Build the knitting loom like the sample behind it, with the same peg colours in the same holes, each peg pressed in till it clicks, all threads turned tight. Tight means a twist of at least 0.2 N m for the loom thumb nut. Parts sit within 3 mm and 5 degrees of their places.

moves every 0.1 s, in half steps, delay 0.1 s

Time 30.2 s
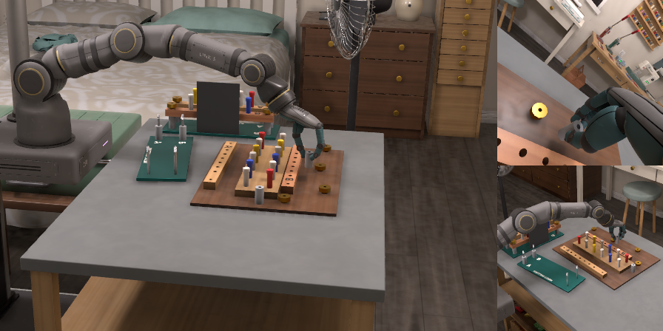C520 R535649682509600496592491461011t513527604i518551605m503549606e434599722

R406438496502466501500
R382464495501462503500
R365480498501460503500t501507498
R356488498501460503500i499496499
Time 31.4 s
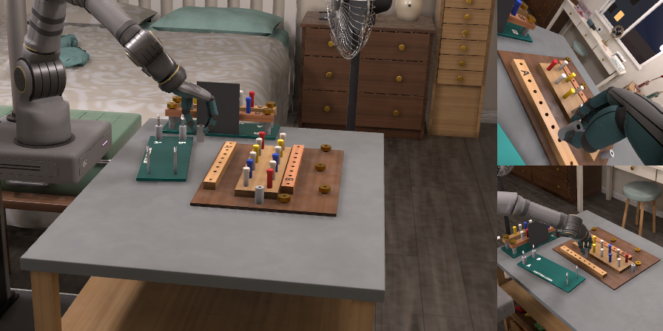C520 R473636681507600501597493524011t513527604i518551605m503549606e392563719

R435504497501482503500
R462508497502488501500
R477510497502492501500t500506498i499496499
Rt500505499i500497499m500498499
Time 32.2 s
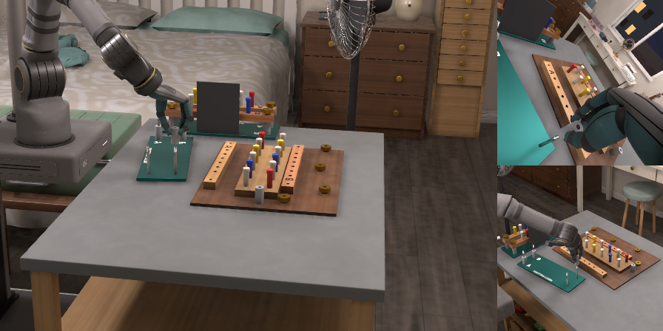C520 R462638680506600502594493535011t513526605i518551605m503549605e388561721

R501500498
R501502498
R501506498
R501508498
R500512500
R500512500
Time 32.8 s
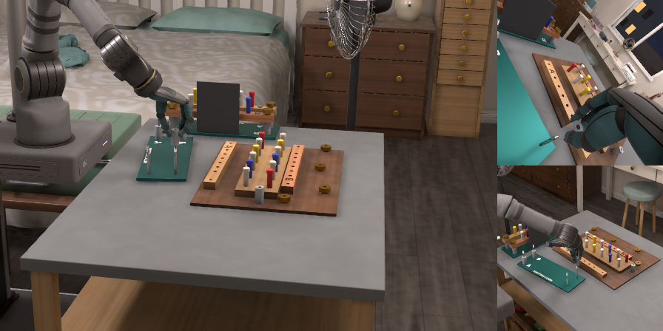C520 R462639680506600502594493535011t513526605i518551605m503549605e388562720

R500512500
R500512500
R500514500
R500512500
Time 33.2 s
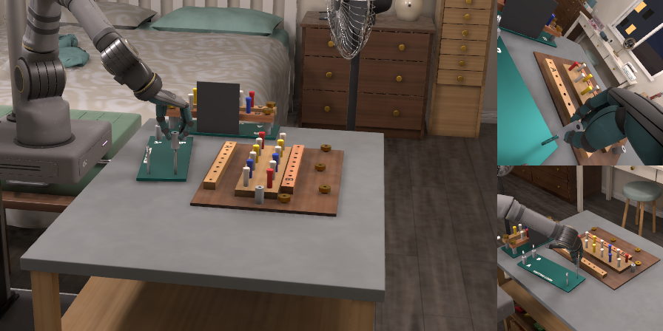C520 R462641680506600502594493535011t513526605i518551605m503549605e388562720

R503508499
R503504499
hold
hold
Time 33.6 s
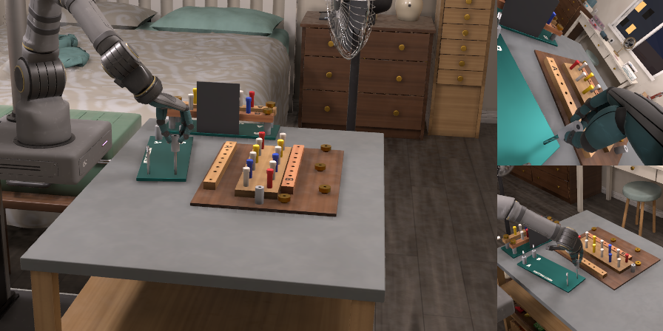C520 R462642680506600502594493535011t513526605i518551605m503549605e389562719

hold
R500512500
R500526500
R500544500
R500554500
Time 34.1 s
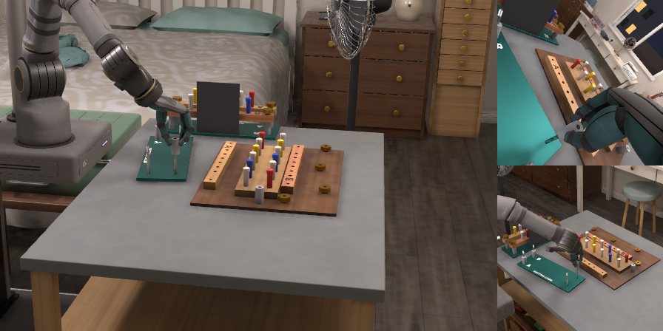C520 R462645680506600502594493535011t513526605i518551605m503549605e389562718

R498558499
R498552499
R500540500
R500528500
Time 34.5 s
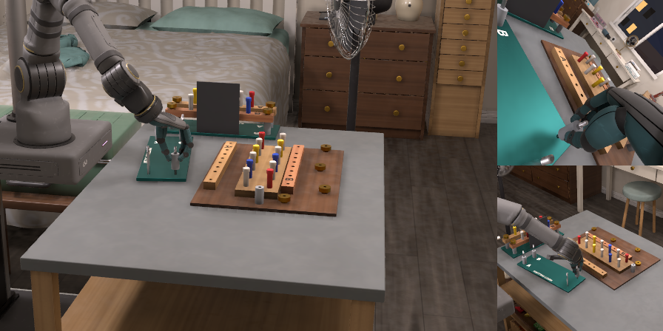C520 R461654680506600502594493535011t513527605i518551605m503549605e391564715

hold
hold
hold
hold
Rt499503499i499498499m500499499
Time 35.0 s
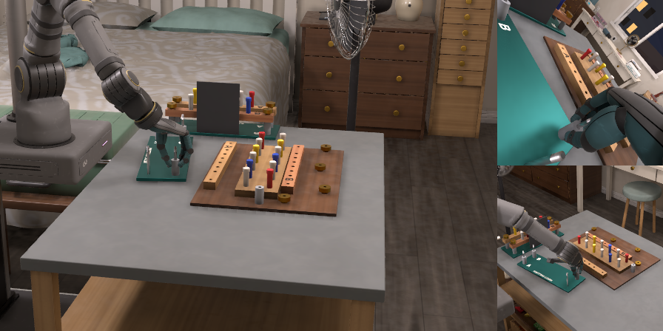C520 R461656680506600502594493535011t513527605i518552605m503549605e392565713

R500496500t500499500i500499500m500499500
Ri500501500m500501500
R500490500t500498500i500502500m500502500
R501472498500502500500t500498500i500503500m500503500
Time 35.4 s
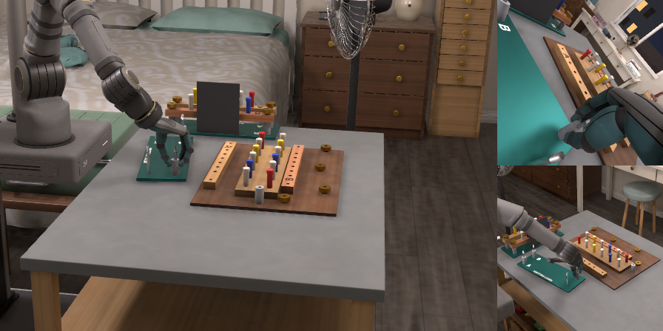C520 R461656680506600502594493535013t513525605i518553605m503550606e392565713

R506450496499504502500t500497500i500503500m500503500
R518432486499512502500t500493500i500508500m500510500
R536428473499520502500i500506500
R561442452499530502500
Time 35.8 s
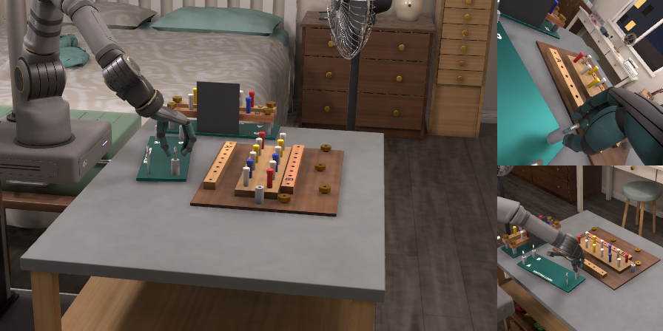C520 R463648679506600502595494531024t513521605i518558605m503557606e391563716

R584462434500536504500
R601482421500540504500m501500500
R610492412500540504500
R614498409498542504500
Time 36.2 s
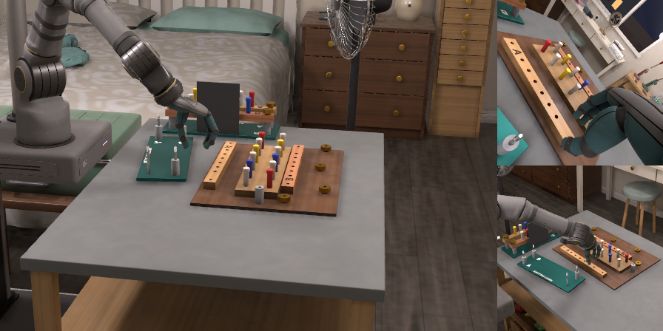C520 R476642668503600501599497512030t513518605i518561605m503561606e396566714

R617502408498542504500
R617504408499542502500
R615506412499542502500
R601520422499538502500
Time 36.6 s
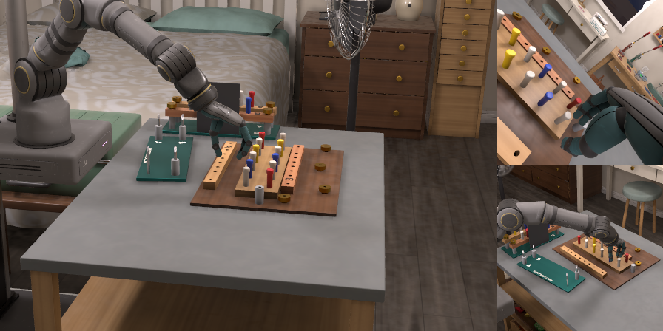C520 R494641653501600501599499489030t513518605i518561605m504561605e410577706

R582534438497534501500
R553544459497526501500
R531544477497520501500
R514534489
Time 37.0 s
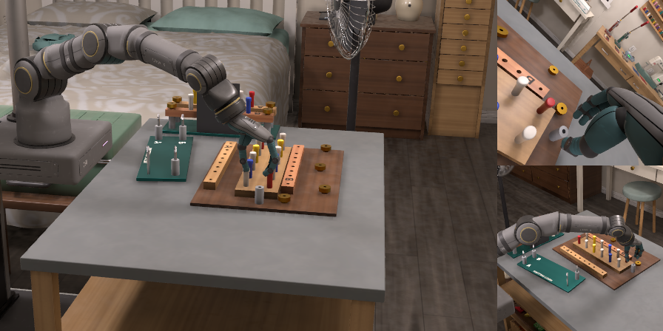C520 R507647643500600501596500471030t513518605i518561605m504561605e422595700

R506524496500508500500
hold
R500506500500502500500
hold
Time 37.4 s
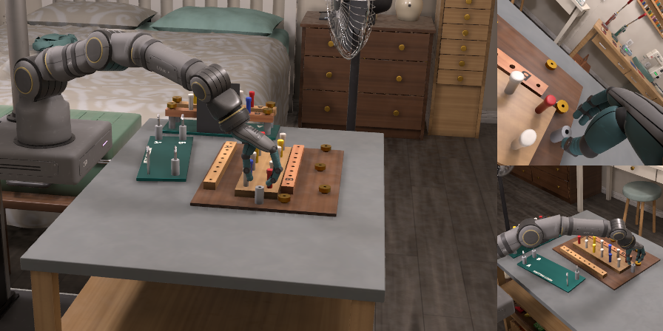C520 R508650643500600500594501466030t513518605i518561605m504561605e424599700

hold
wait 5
R497512501t500506500i500495500m500495500
R496526503
R498534504i500495500m500494500
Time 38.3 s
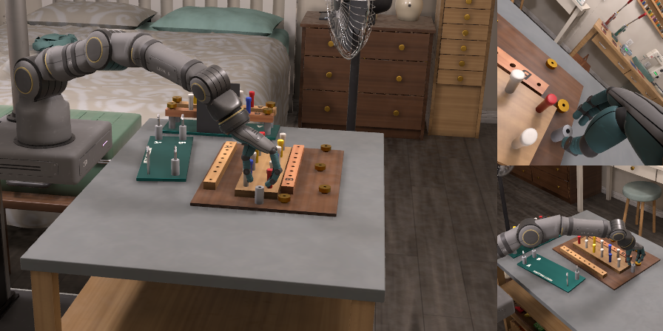C520 R508652643499600500594501466026t513520605i518559605m504558606e424599700

R499534502t500505500i500495500m500494500
Rt500504500i500495500m500494500
R500512500t500505500i500495500m500494500
Rt500505500i500494500m500494500
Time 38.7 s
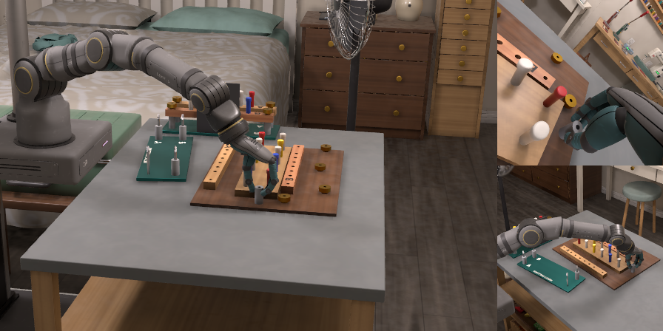C520 R508656643499600500594501466014t513526605i518553606m504551606e424599700

Rt500502499i500499499m500499499
Rt500506498i499497499m500499499
Rt501510497i499495498m500498498
hold
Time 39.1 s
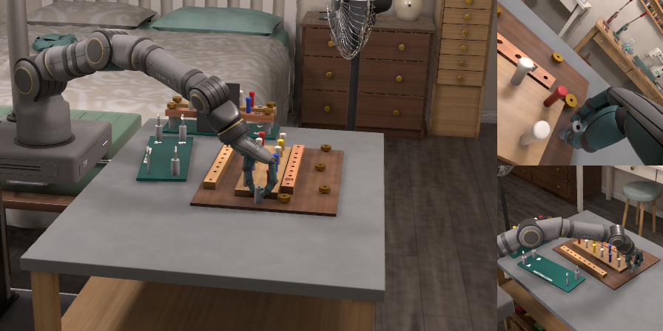C520 R508657643500600500594501466012t513526605i518552605m504550605e424599700

R500498500m500497499
R496480503i500494498
R490462506500496500500
R472448515500486500500t500506498i500496499m500498499
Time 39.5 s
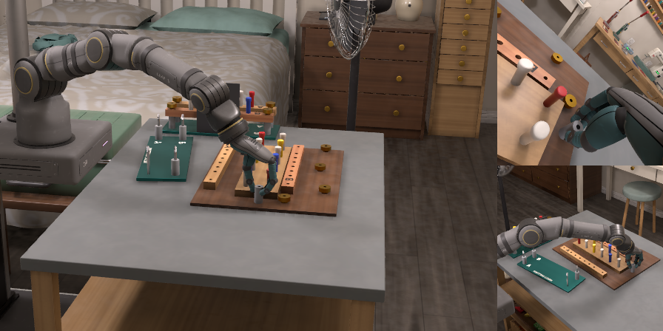C520 R508655643499600500594501466011t513527605i518551605m504550605e424599700

R451446527500472500500
R428456543500462500500
R414466552500454500500
R406474559500452500500t500507498i499495498m500497499
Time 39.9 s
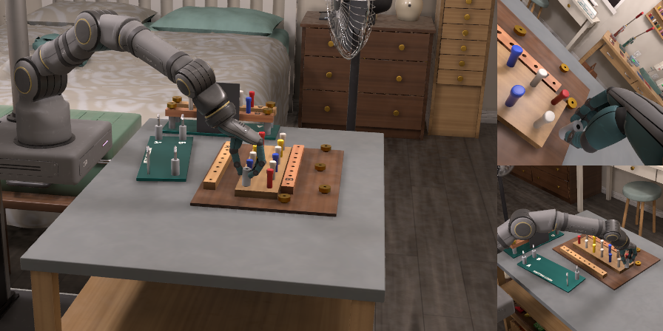C520 R499648648500600500598500481011t513527604i518552606m503550605e418588702

R405476558500450500500t500508498i499494498
R402478559502450501500
R402478559502450501500
R402480559502450501500
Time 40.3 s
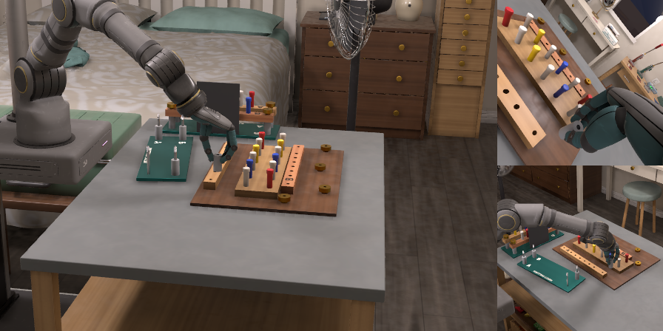C520 R484644657500600499600500508011t513527604i518551605m503550605e406576704

R403480557502450501500
R405480558502450501500
R403478557502450501500
R403478557502452501500
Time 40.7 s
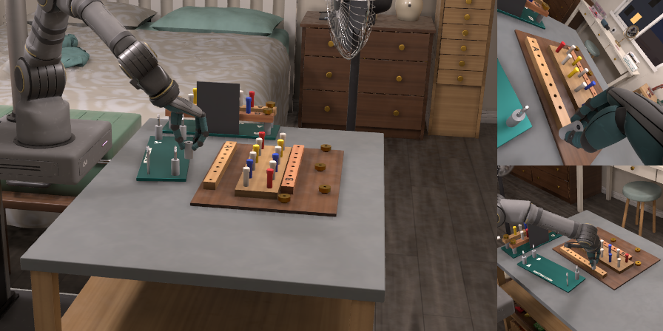C520 R468641667500600499593500536011t513527604i518551605m503550605e396568708

R406480556501452503500
R415484550501456503500
R428488543501462503500
R445494531502472501500
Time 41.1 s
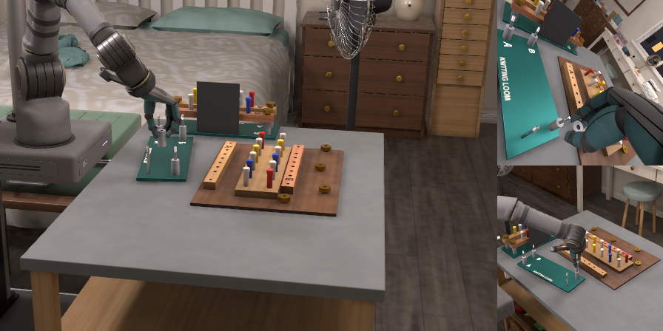C520 R453637676500600499581501559011t513527604i518551605m503550605e389563715

R460500523502480501500
R475504514502486501500t500507498i500495499
R488506507t500505499i500496499m500498499
hold
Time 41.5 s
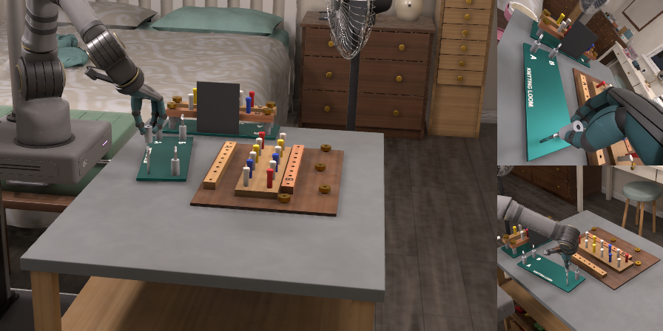C520 R447637680500600500574500568011t513527604i518551605m503550605e386562718

hold
Rt500506498
R500500500
hold
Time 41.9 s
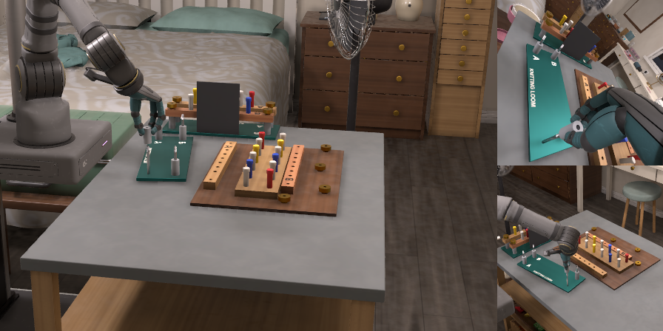C520 R446638680500600500573500568011t513527604i518551605m503550605e386562718

hold
hold
R502502501
R502504501
R502508501
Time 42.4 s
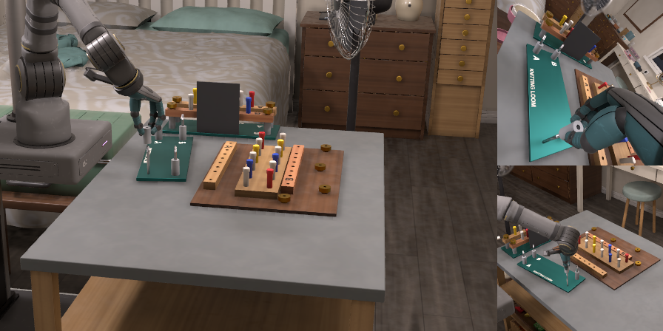C520 R446638680500600500573500568011t513527604i518551605m503550605e386562718

R503510499
R501512498
R501512498
R500512500
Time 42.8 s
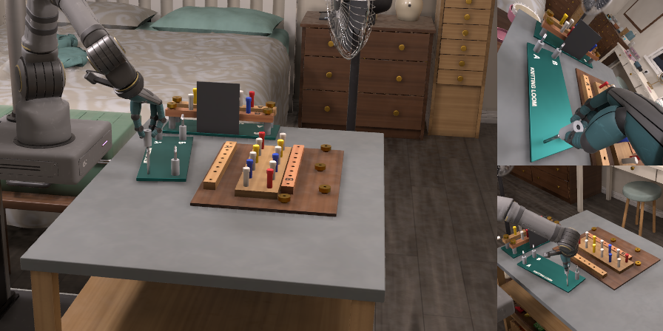C520 R446640680500600500573500568011t513527604i518551605m503550605e387562717

R500512500
R502512501
R502510501
hold
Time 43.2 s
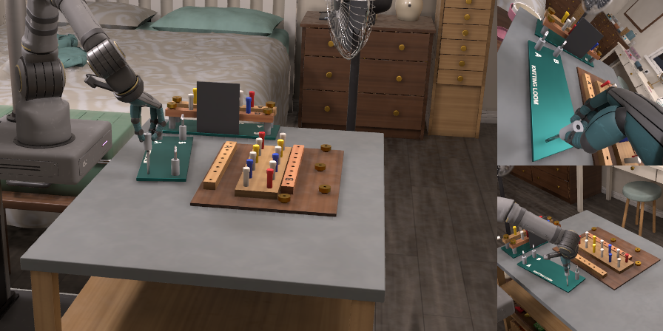C520 R446642680500600500573500568011t513527604i518551605m503550605e387562717

hold
hold
hold
R501512498
R501526498
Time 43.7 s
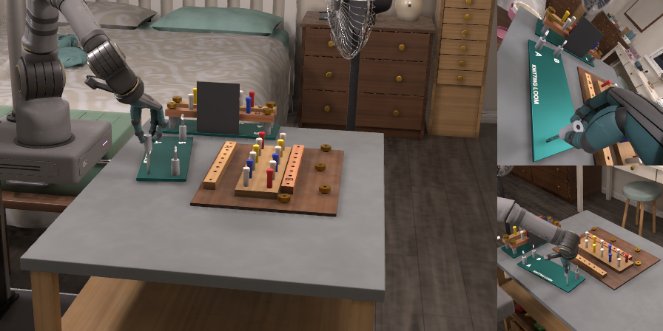C520 R446642680500600500573500568011t513527604i518551605m503550605e387562717

R501544498
R500554500
R500556500
R500552500
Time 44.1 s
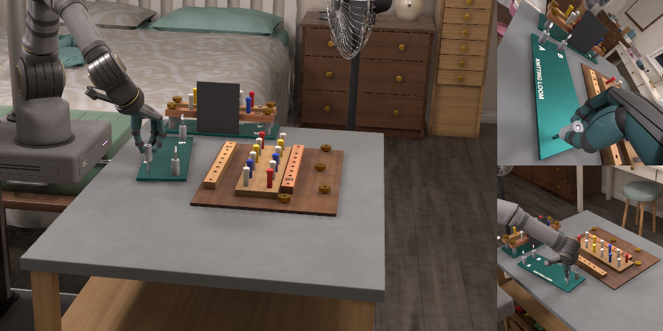C520 R446649680500600500573500568011t513527604i518551605m503550605e388564714

R500540500
R501526498
R500514500
hold
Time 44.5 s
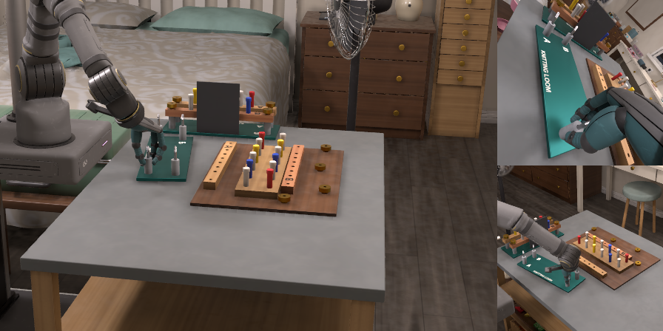C520 R446656680500600500573500568011t512527604i518551605m503550605e390565711

hold
hold
R501498498t500504499m500499500
R501496498t500501500i500499500
Rt500499500i500501500m500501500
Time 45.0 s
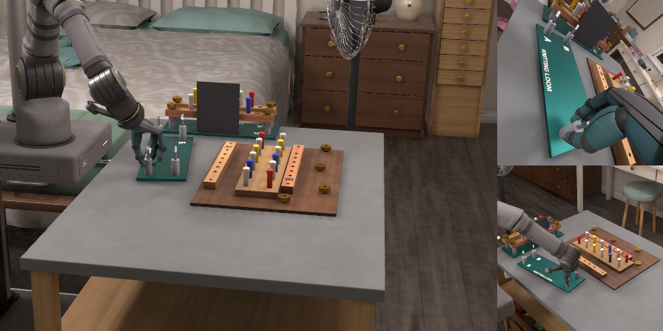C520 R446656680500600500573500568011t512527604i518551605m503550605e390565711

R500492500t500499500i500501500m500501500
R502472501t500498500i500502500m500502500
R506450501500502500500t500498500i500503500m500503500
R519426503501510498500t500494500i500506500m500507500
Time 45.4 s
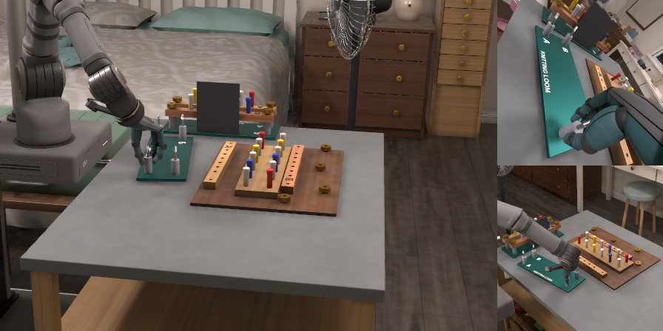C520 R446654680500600500573500568015t512525604i518553606m503552606e390565711

R536416504501520498500t500493500i500508500m500510500
R564430511502526496500
R593452515504530497500
R617476520504532495500
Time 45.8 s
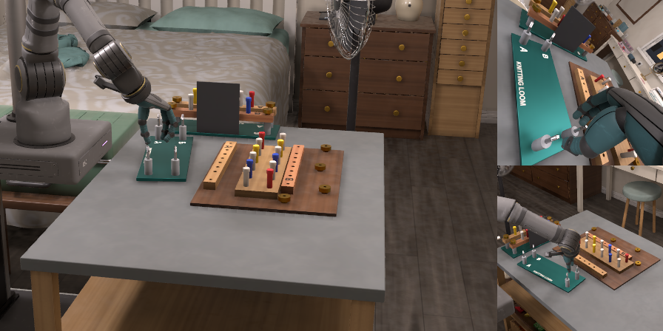C520 R453642681501600500580499560030t512518604i518561606m503561606e388563717

R633490521503534495500t501499500
R639496521503534495500
R642498523503536495500
R643500521501536494500
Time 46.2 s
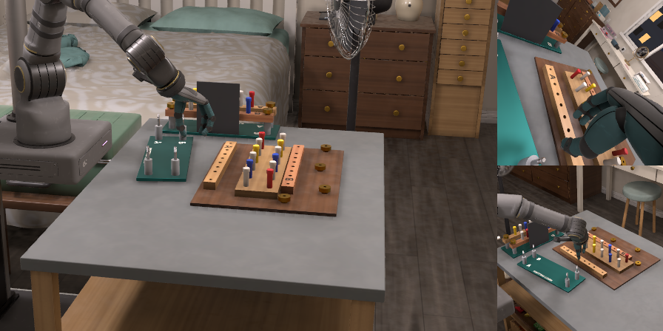C520 R474639684503600502590497544032t513517604i518562606m503562606e393564715

R643502521501536494500
R645502522501536494500
R644502524501536494500
R644500524499538493500
